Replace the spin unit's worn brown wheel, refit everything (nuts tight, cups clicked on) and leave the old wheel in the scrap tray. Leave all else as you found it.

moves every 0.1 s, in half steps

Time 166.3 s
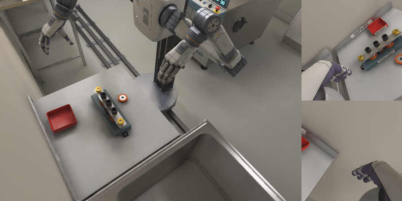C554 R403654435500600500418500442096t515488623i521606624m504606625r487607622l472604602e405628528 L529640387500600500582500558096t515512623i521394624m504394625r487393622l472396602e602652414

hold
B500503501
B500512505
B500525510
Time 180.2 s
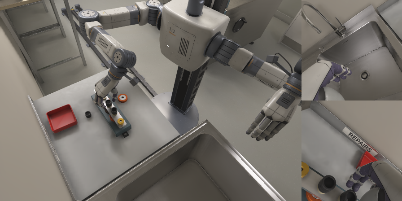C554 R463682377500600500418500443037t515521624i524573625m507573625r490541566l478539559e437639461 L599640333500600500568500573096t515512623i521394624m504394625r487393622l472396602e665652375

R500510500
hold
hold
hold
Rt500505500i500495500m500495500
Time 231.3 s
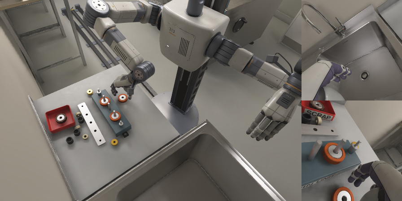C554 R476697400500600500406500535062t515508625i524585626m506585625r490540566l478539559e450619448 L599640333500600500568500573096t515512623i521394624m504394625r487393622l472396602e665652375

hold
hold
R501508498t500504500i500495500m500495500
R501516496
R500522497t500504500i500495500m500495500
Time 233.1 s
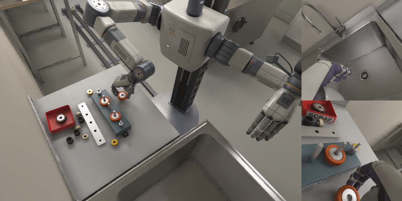C554 R475693399500600500405500532042t515517624i524574625m506574625r491540560l479540555e450618448 L599640333500600500568500573096t515512623i521394624m504394625r487393622l472396602e665652375

R489422481500478500500
R486432473500468500500r500501497l500501498e507448526
R481448469500462500500e513444526
R481464469500462500500e507460523
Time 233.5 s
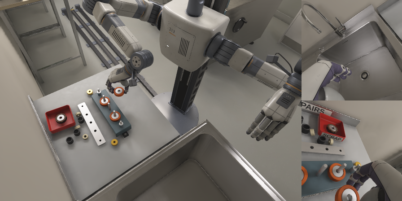C554 R472680394500600500400500509043t515517624i524574625m506574625r491541557l479541552e451607453 L599640333500600500568500573096t515512623i521394624m504394625r487393622l472396602e665653375

R483476471500462500500r499501499l500501498
R481482469500460500500
R481486469500460500500
R482488468500462500500r500501499
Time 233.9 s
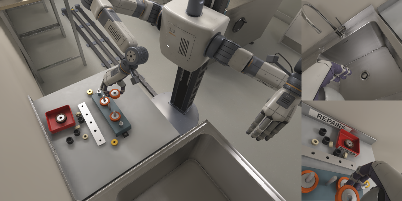C554 R469677388500600501401500484043t515517624i524574625m506574625r490542557l478542551e449605458 L599640333500600500568500573096t515512623i521394624m504394625r487393622l472396602e665653375

R484492469499464502500e481514518
R483494471499462502500e478520518
R481498472498462499500
R483500471498464499500
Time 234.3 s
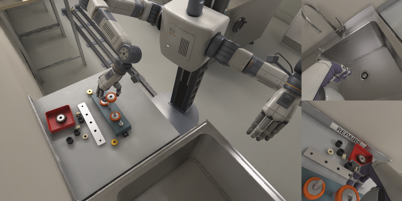C554 R465676381500600500411500455043t515517624i524574625m506574625r490542556l478542551e445608461 L599640333500600500568500573096t515512623i521394624m504394625r487393622l472396602e665652375

R485510475500470500500
R489516481500478500500
R495512491500488500500
hold
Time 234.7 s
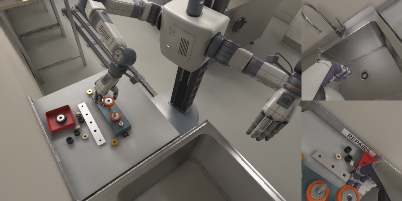C554 R463678377500600501418501443043t515517624i524574625m506574625r490542556l478542551e443611462 L599640333500600500568500573096t515512623i521394624m504394625r487393622l472396602e665653375

R500500500
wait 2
R500502500
R501506498
R501508498
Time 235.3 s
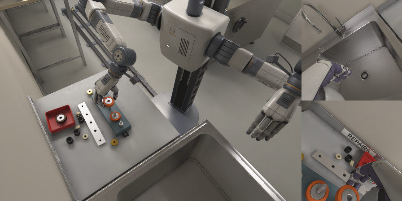C554 R463679377500600500418500443043t515517624i524574625m506574625r490542556l478542551e443612462 L599640333500600500568500573096t515512623i521394624m504394625r487393622l472396602e665653375

R498510499
R498510499
R500510500
R502508501
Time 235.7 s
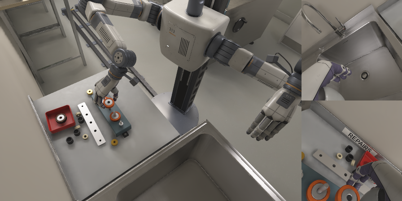C554 R463680377500600500418500443042t515517624i524574625m506574625r490542556l478542551e443613462 L599640333500600500568500573096t515512623i521394624m504394625r487393622l472396602e665652375

R502506501500498500500
hold
hold
R502520501
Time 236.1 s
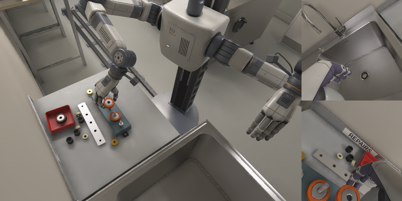C554 R463681377500600500418500443042t515517624i524574625m506574625r490542556l478542551e443613462 L599640333500600500568500573096t515512623i521394624m504394625r487393622l472396602e665653375

R500538500
R501548498
R503548500t503514498i499492499r500501500
R503538500
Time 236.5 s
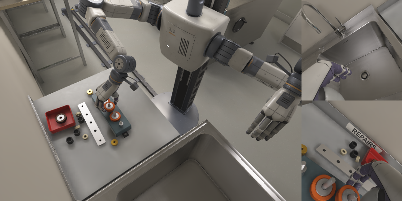C554 R463689377500600500418500443042t515517624i524574625m506574625r490542556l478542551e442617460 L599640333500600500568500573096t515512623i521394624m504394625r487393622l472396602e665653375

R501526498
R501512498
hold
hold
R501502498t502511499i500494499m500495499
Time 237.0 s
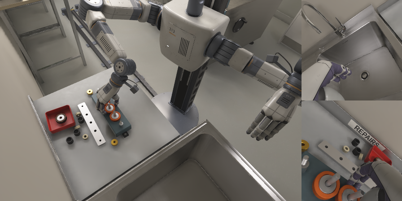C554 R463692377500600500418500443043t515517624i524574625m506574625r490543556l478542551e442619459 L599640333500600500568500573096t515512623i521394624m504394625r487393622l472396602e665653375

Rt501504500i500498500m500498500
R501502498t500499500i500501500m500501500
R503500500t500497500i500503500m500503500
R503490500t500495500i500505500m500505500
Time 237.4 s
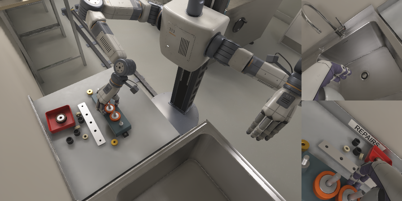C554 R463693377500600500418500443046t515515624i524576625m506576625r490543556l478542551e442619459 L599640333500600500568500573096t515512623i521394624m504394625r487393622l472396602e665653375

R500474500t500494500i500508500m500508500r500498503l500498504
R494446498t500496500i500506500r500497504l500499503
R487426494500502500500t500499500r500499505l501498506
R473426486m500501500r500499503
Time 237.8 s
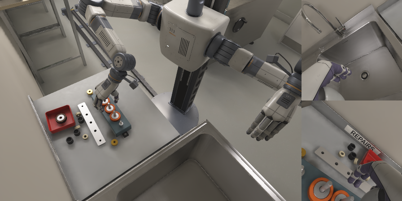C554 R462683376500600500418500443059t515510624i524583625m506584625r490541560l478540554e442614461 L599640333500600500568500573096t515512623i521394624m504394625r487393622l472396602e665653375

R455442476500504500500l500500503
R434472464500506500500r500500502l500500502
R414500456500506500500r500500502l500500502e502512488
R407522453500506500500r500500502
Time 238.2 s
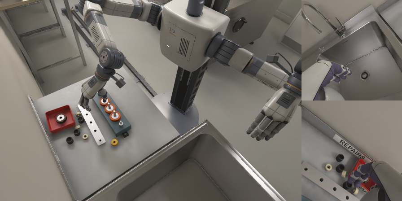C554 R449676370500600501416500446058t515510624i524583625m506584625r490540563l478539558e443614461 L599640333500600500568500573096t515512623i521394624m504394625r487393622l472396602e665653375

R407530453500508500500r500500502
R411542454499508502500r500500502
R422550460499506502500r500500502
R445552473499504502500
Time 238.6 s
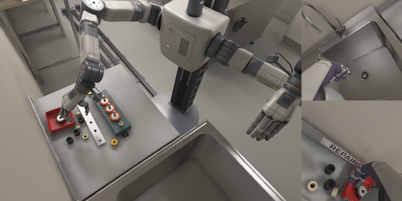C554 R433682361500600501413501450058t515510624i524583625m506584625r490540565l478539559e443622455 L599640333500600500568500573096t515512623i521394624m504394625r487393622l472396602e665653374

R471544485
R491526495l500500501
R498508499
hold
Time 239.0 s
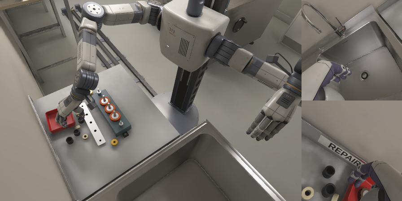C554 R427690358500600500413500451058t515510624i524583625m506584625r490540566l478539560e443626453 L599640333500600500568500573096t515512623i521394624m504394625r487393622l472396602e665653374

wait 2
Rt500499500i499501500m500499500
Rt500495501i498507501m499489497
Rt500487501i495515501m499468479
Rt500481499i493518499m500463461
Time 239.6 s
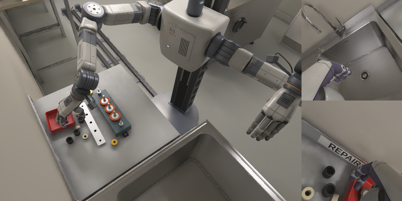C554 R427690358500600500413500451061t515504625i522592627m506569619r490540566l478539560e443626453 L599640333500600500568500573096t515512623i521394624m504394625r487393622l472396602e665653374

Rt500483498i493514497m500475457
Ri498507498m500493474
Ri498503499m501498491
Rm501499495
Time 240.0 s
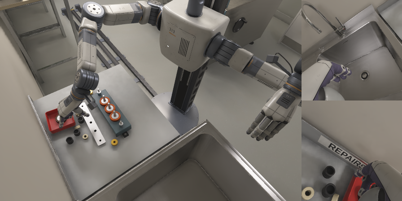C554 R427690358500600500413500451072t515488623i516605624m505545578r490540566l478539560e443626453 L599640333500600500568500573096t515512623i521394624m504394625r487393622l472396602e665653374

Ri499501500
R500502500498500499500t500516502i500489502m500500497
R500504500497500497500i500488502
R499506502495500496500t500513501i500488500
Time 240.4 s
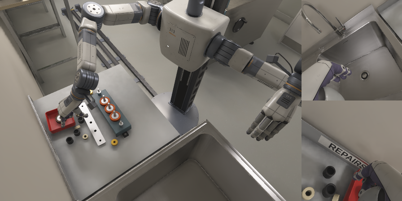C554 R427690358501600499413500451056t515498624i515594627m506544574r490540566l478539560e443626453 L599640333500600500568500573096t515512623i521394624m504394625r487393622l472396602e665653374

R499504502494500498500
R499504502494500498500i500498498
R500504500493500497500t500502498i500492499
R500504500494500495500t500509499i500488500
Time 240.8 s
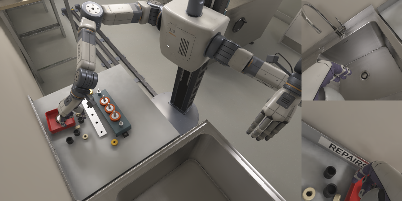C554 R427691358503600495413500451046t515505624i515588625m506544574r490540566l478539560e442627455 L599640333500600500568500573096t515512623i521394624m504394625r487393622l472396602e665653374

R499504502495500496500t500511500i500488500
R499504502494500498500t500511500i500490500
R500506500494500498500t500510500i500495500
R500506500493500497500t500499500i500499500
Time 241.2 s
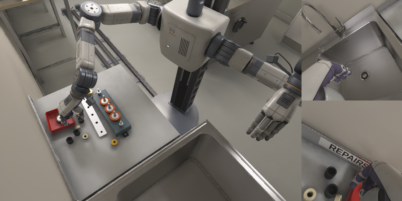C554 R427692358505599491413500451026t515518624i515574625m506544574r490540566l478539560e440628457 L599640333500600500568500573096t515512623i521394624m504394625r487393622l472396602e665653374

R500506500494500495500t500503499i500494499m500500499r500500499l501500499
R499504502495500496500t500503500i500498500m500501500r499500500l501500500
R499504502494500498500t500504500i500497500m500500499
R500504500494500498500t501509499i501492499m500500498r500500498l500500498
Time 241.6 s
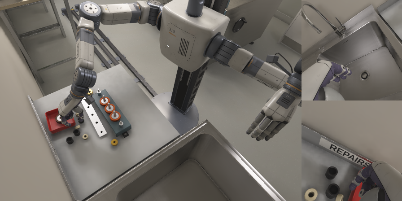C554 R427693358508599486413500451022t515521624i515572625m506544574r490540566l479539560e439629459 L599640333500600500568500573096t515512623i521394624m504394625r487393622l472396602e665653374

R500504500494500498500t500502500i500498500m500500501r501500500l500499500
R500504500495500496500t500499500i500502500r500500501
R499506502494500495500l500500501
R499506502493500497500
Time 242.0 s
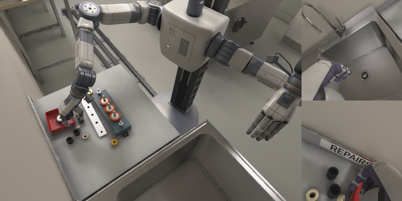C554 R427694358510598482413500451020t515522624i515571625m506544574r490540566l479539560e438630461 L599640333500600500568500573096t515512623i521394624m504394625r487393622l472396602e665653374

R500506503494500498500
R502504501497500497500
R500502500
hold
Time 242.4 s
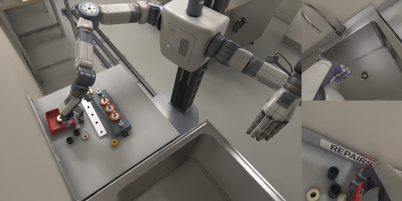C554 R427695358512597479413500451021t515521624i515571625m506544575r490540566l478539560e437631462 L599640333500600500568500573096t515512623i521394624m504394625r487393622l472396602e665653374

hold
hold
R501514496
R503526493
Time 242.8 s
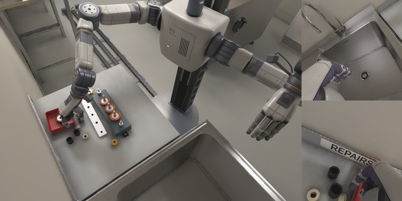C554 R427696358512597479413500451021t515521624i515571625m506544575r490540566l478539560e437632462 L599640333500600500568500573096t515512623i521394624m504394625r487393622l472396602e665653374

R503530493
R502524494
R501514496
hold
